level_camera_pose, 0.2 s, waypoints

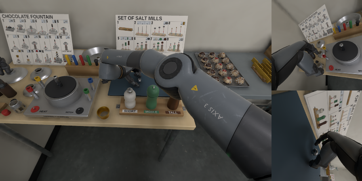R 20 505 530, 68 73 -4, 23 -16 96, 39, tips 16 5 123, 26 79 125, 6 43 75, -13 40 66. L -444 290 315, -1 100 0, 46 0 -89, 56, tips 17 -10 124, 27 -83 125, 6 -83 124, -13 -40 66. Base. Head 0 49. Camera 1396, 0 75 66, 100 0 0
R505626383568573496523484596039t500500500i500500500m500500500r500500500 L389572329499600500546500411056t500500500i500500500m500500500r500500500 B500500500 E500500

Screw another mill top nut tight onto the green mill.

R505625383568573496523484596035t501505501 Li500501500m500499500r500500499
